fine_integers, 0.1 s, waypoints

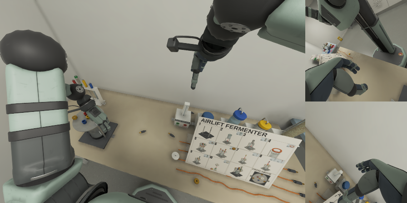R 457 -22 512, 0 0 -100, 100 0 0, 81, tips 13 -10 103, 18 89 104, 3 90 105, -11 90 102. L 329 338 234, 0 1 -100, 29 96 1, 39, tips 12 -14 104, 20 -65 105, 5 -66 105, -8 -34 55. Base. Camera 130 24 717, 66 19 -73, 28 -96 0
45660,-2216,51235,22207,22219,-54,8060,1252,-1035,10329,1775,8898,10427,330,8962,10528,-1055,8989,10218,32873,33795,23362,4613,31042,185,3934,1206,-1350,10410,2000,-6517,10546,500,-6570,10540,-822,-3350,5517,0,0,0

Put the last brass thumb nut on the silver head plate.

45723,-2275,51217,22213,22223,-20,8060,1251,-1032,10330,1776,8897,10428,329,8961,10529,-1056,8988,10219,32479,30521,22430,4866,31005,81,3953,1219,-1375,10411,1998,-6486,10548,496,-6577,10536,-824,-3352,5518,77,62,1
